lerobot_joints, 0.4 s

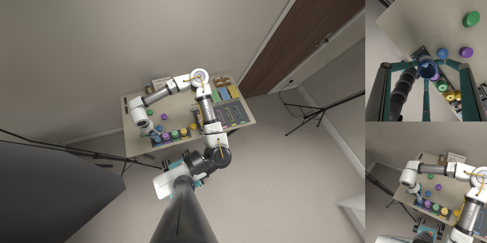R joints 108 16 -100 109 -77 80 -13, 359 70 159, 1 1 -100, 24 -97 0, 46, tips 0 -26 198, 26 17 199, -27 16 199. Torso joints 378. Camera 48 -28 1017, 33 -15 -93, -42 -91 0
{"j1.pos": 107.7, "j2.pos": 16.3, "j3.pos": -100.2, "j4.pos": 109.5, "j5.pos": -77.4, "j6.pos": 79.6, "j7.pos": -13.3, "grip.pos": 26, "thumb_x.pos": 0.0, "thumb_y.pos": -26.1, "thumb_z.pos": 197.7, "index_x.pos": 26.3, "index_y.pos": 16.6, "index_z.pos": 199.3, "middle_x.pos": -26.5, "middle_y.pos": 16.4, "middle_z.pos": 199.0, "t1.pos": 377.7}

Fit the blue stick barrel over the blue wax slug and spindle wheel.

{"j1.pos": 106.7, "j2.pos": 16.2, "j3.pos": -101.0, "j4.pos": 112.5, "j5.pos": -78.5, "j6.pos": 78.4, "j7.pos": -9.1, "grip.pos": 18, "thumb_x.pos": 0.0, "thumb_y.pos": 8.1, "thumb_z.pos": 185.7, "index_x.pos": -22.5, "index_y.pos": -11.7, "index_z.pos": 175.2, "middle_x.pos": 21.5, "middle_y.pos": -11.7, "middle_z.pos": 176.0, "t1.pos": 377.6}
